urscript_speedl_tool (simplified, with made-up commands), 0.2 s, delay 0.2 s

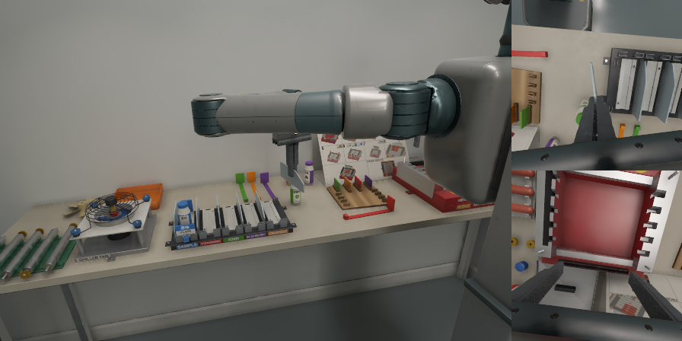R 738 431 1274, 0 100 0, -98 0 -18, 128. L 109 431 1016, 1 100 0, -92 1 -39, 3. Base. Camera 601, -2 38 93, 100 6 0

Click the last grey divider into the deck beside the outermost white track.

right: speedl(in_tool([-0.002, 0.000, 0.001, 0.00, 0.00, 0.00]), a=5)
right: rq_move(0)
left: speedl(in_tool([0.004, 0.028, 0.140, -0.01, -0.03, 0.13]), a=5)
left: rq_move(255)
set_base([0.000, 0.000, 0.00])
